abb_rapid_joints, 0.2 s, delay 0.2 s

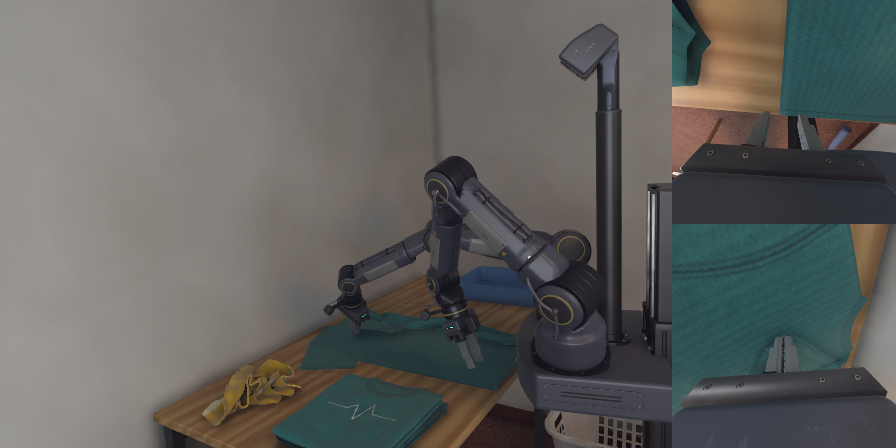R joints -14 84 -33 35 -15 62 -41, 703 -218 795, 13 -43 -89, 82 -46 34, 2. L joints -26 51 5 114 -20 46 37, 284 28 831, -33 8 -94, -25 -97 0, 40. Torso joints 515. Base. Camera 88 1336 1404, 38 -91 -15, -92 -38 -8
T_ROB_R: MoveAbsJ [-13.8,84.4,-32.8,35.1,-15.4,62.2,-41.2], vmax, fine, tool0;
T_ROB_R: g_MoveTo 1.7;
T_ROB_L: MoveAbsJ [-26.1,51.0,5.0,114.4,-19.8,46.4,37.3], vmax, fine, tool0;
T_ROB_L: g_MoveTo 40.0;
Set_torso [514.7];
Set_base [0.0,0.0,0.0];

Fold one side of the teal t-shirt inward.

T_ROB_R: MoveAbsJ [-13.8,84.4,-32.8,35.1,-15.4,62.1,-41.2], vmax, fine, tool0;
T_ROB_R: g_MoveTo 13.7;
Set_base [0.0,-0.2,0.0];
